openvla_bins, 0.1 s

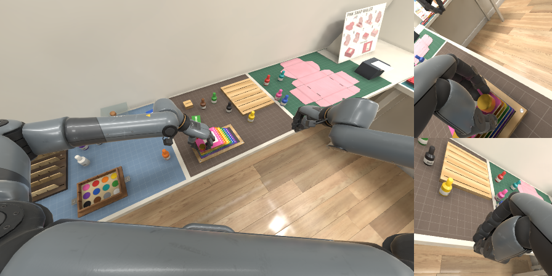R 353 -40 614, -1 55 83, -2 -83 55, 0, tips 16 41 123, 24 52 125, 6 50 124, -13 41 61. L -23 32 650, 2 56 83, -100 8 -3, 33, tips 17 -22 123, 26 -71 124, 6 -71 125, -13 -40 66. Base. Head 4 56. Camera 640, 0 -56 -83

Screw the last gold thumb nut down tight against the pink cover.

128 128 128 128 128 128 0 128 128 128 128 128 128 128 128 128 128 128 128 128 128 128 127 111 101 87 128 128 128 128 128 128 128 128 128 128 128 128 128 128 128 128 128
